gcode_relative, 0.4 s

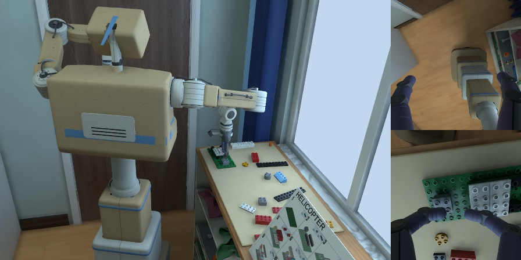R 342 -405 921, 1 0 -100, 98 19 1, 25, tips 0 -22 131, 0 20 131. L 373 166 1182, 0 0 -100, 0 -100 0, 126, tips 0 75 146, 0 -74 147. Base. Camera -1191 -435 1857, 88 10 -46, 13 -99 3

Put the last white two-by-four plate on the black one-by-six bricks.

T1 G91 G1 X-97.6 Y-48.4 Z-2.8 A-0.4 B0.1 C-12.4 S25.3
